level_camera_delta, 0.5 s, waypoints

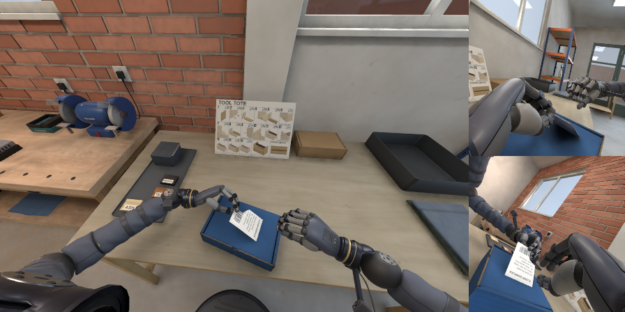R 144 475 188, -67 61 42, -52 -79 32, 13, tips 15 33 125, 21 60 125, 4 60 125, -13 60 121, -27 63 109. L 1 481 254, 80 38 -46, -60 55 -58, 0, tips 15 -43 123, 21 -52 125, 4 -52 124, -13 -48 122, -28 -50 109. Base. Head 11 43. Camera 616, 0 68 73, 100 0 0

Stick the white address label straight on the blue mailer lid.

R500500499500500500499t500500500i500500500m500500500r500501500l500500500 L492524504507499520501t502495498i499506497m500502500r500499500l500500500 B500500500
